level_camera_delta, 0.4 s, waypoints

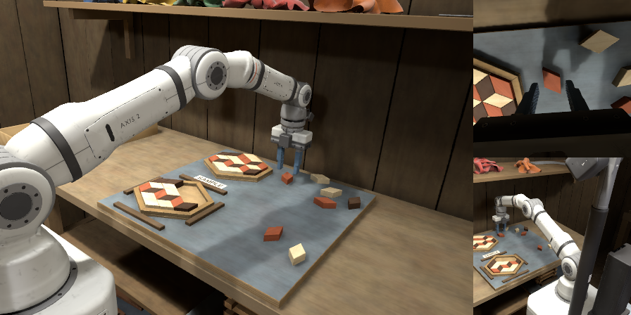R 174 432 1011, 0 100 1, 80 0 -59, 44. Base. Camera 495, 2 37 93, 100 -4 0

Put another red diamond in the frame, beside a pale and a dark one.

R500506500500500500500 B500500500
